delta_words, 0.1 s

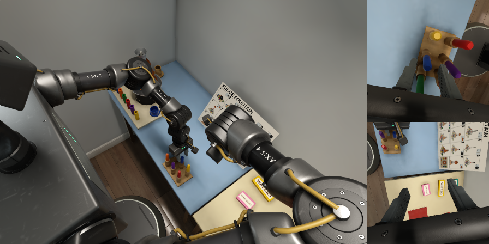R 161 641 314, 17 94 31, 66 -34 67, 68. L 35 967 428, 11 98 -14, -79 0 -62, 38. Base. Camera 1867, 3 83 55, 100 -4 0

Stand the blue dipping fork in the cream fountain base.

R right 0 L right 1 down 23 near 1 tipaway 0 B500500500
